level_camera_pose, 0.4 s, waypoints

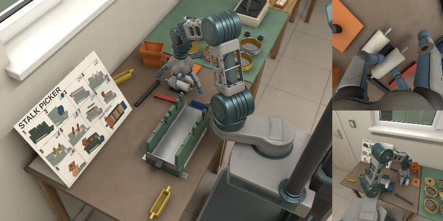R 58 1075 1093, 0 100 0, -47 0 -88, 29, tips 0 -23 156, 103 0 153, 0 24 158, -104 0 153. Camera 1115, 0 75 66, 100 0 0
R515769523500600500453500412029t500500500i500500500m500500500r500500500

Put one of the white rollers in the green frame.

R516751516500600500453500412014t500522488i496500502m500464477r506500503
